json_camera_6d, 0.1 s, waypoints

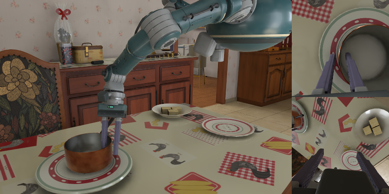R 103 -238 1129, -4 99 -14, 50 14 86, 80. L -107 158 724, -5 99 -12, -99 -4 13, 24. Camera 408, -2 -97 -25
{"right": {"position": [0.103, -0.238, 1.129], "rotation": [-0.868, 0.035, 0.496, 0.496, 0.143, 0.857], "gripper": 0.080}, "left": {"position": [-0.107, 0.158, 0.724], "rotation": [-0.121, -0.125, -0.985, -0.991, -0.036, 0.127], "gripper": 0.024}}

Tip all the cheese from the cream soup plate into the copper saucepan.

{"right": {"position": [0.102, -0.238, 1.129], "rotation": [-0.868, 0.035, 0.496, 0.495, 0.143, 0.857], "gripper": 0.080}, "left": {"position": [-0.108, 0.111, 0.719], "rotation": [-0.118, -0.127, -0.985, -0.991, -0.042, 0.124], "gripper": 0.024}}
